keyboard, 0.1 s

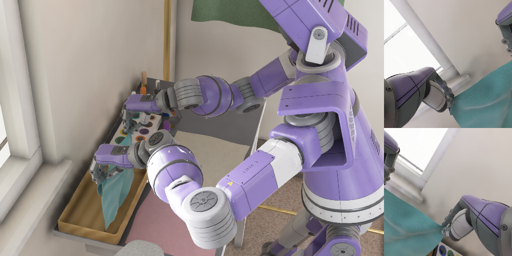R -134 1071 1309, -34 94 9, -90 -35 24, 0, tips 15 34 124, 21 49 125, 4 47 126, -13 47 121. L -185 1071 1117, -34 93 9, 90 36 -24, 0, tips 18 -37 124, 22 -50 126, 4 -45 124, -13 -47 122. Base. Camera 1281, 3 63 78, 100 -4 0

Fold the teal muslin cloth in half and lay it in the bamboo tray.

R> d4 r14 w2 j1 L> d4 r14 w2 j2
